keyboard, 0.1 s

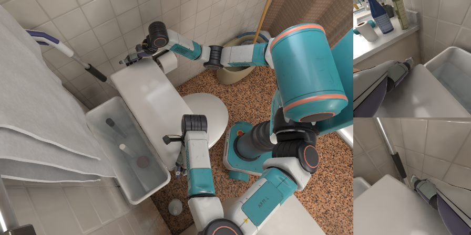R -187 813 488, -15 78 -60, -74 31 60, 0, tips 54 100 78, 23 81 108, 4 66 109, -12 58 100, -30 54 90. L 2 815 103, -41 91 11, -38 -28 88, 0, tips 54 -100 78, 22 -74 107, 5 -62 107, -11 -59 102, -31 -61 93. Camera 1177, 0 95 32, 100 0 0

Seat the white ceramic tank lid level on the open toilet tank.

R> a3 s3 L> a3 s3
